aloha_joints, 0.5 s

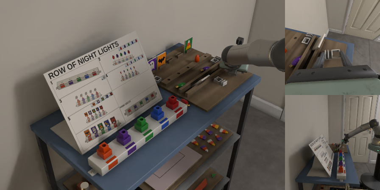R joints -33 62 -64 112 14 28 72, 475 -273 914, -12 -71 -69, -99 11 6, 50. Torso joints 537. Base. Camera 493 1015 1703, 24 -76 -61, -95 -30 0
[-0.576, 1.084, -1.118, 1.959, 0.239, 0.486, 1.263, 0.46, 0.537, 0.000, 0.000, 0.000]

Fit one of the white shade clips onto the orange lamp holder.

[-0.560, 0.746, -0.926, 1.856, 0.114, 0.692, 0.862, 0.41, 0.537, 0.000, 0.000, 0.000]
